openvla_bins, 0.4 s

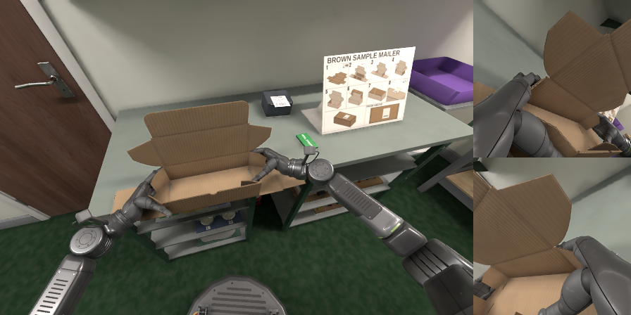R 34 30 591, -93 36 5, -25 -73 63, 96, tips 15 -17 120, 21 106 124, 4 103 126, -12 105 122, -28 100 105. L -193 95 538, 97 -15 19, 24 74 -63, 96, tips 21 35 110, 20 -129 108, 4 -131 108, -12 -131 105, -31 -125 84. Base. Head 3 45. Camera 1358, -1 -66 -75

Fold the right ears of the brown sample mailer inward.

160 118 131 128 128 128 255 128 129 128 128 128 128 128 128 128 128 128 128 128 128 128 127 128 128 128 128 128 255 128 128 128 128 128 128 128 128 128 128 128 128 128 128 128 128 128 128 128 128
